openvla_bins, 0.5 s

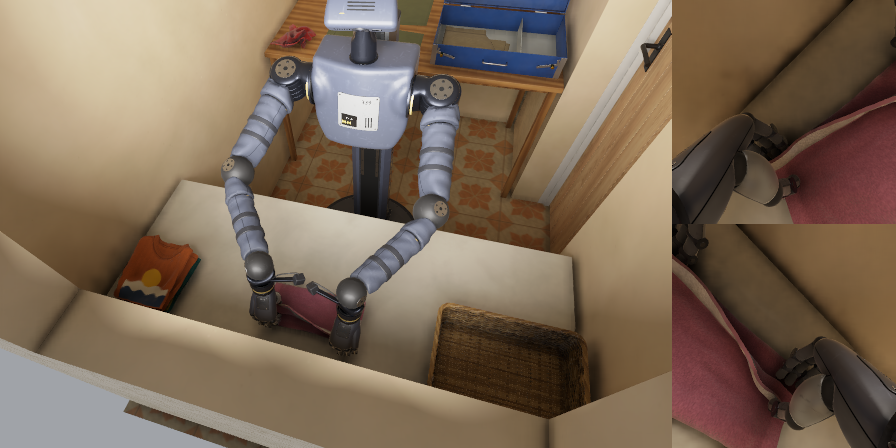R -170 248 1153, 11 21 97, -14 97 -20, 26, tips 15 26 124, 21 68 125, 4 67 125, -13 67 122, -28 70 109. L 23 306 1099, 18 26 95, 33 -92 19, 27, tips 15 -26 124, 21 -67 125, 4 -68 125, -13 -67 122, -27 -70 109. Base. Camera 1110, -6 -56 -82

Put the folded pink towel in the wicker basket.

126 121 115 114 127 129 80 128 127 128 128 129 128 127 129 128 128 130 128 128 130 128 124 139 119 113 124 132 79 128 130 128 128 126 128 128 126 128 128 126 128 128 126 128 128 128 128
